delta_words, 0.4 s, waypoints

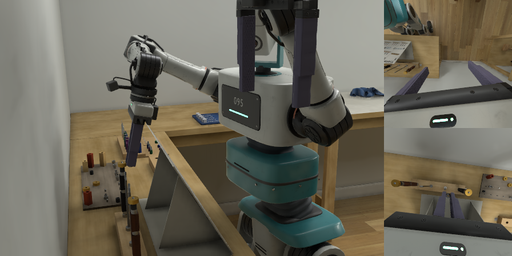R -173 400 1135, -22 97 -5, -23 -1 97, 14. L 116 127 659, 0 100 0, 42 0 -91, 128. Base. Camera 635, -1 27 96, 100 2 0

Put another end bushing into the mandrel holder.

R right 4 down 1 near 11 ccw 1 close 14 L away 1 B500500500
